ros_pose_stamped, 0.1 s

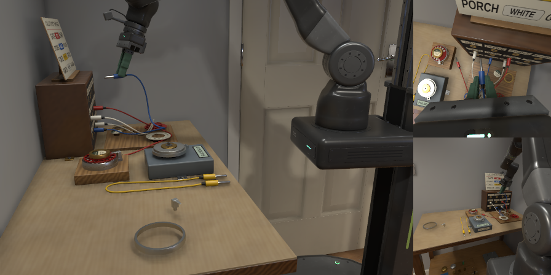R 705 -152 228, 35 17 -92, 43 -90 0, 13. Base. Camera 529 975 363, -7 -95 -30, -100 8 -1
pose: {position: {x: 0.7051, y: -0.1521, z: 0.2284}, orientation: {x: -0.956, y: -0.216, z: -0.192, w: 0.046}}
gripper: {position: 0.0128}
base: {forward: 0.0000, left: 0.0000, turn_left: 0.000}

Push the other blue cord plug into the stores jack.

pose: {position: {x: 0.7082, y: -0.2000, z: 0.2135}, orientation: {x: -0.968, y: -0.141, z: -0.208, w: 0.030}}
gripper: {position: 0.0000}
base: {forward: 0.0001, left: 0.0000, turn_left: 0.000}
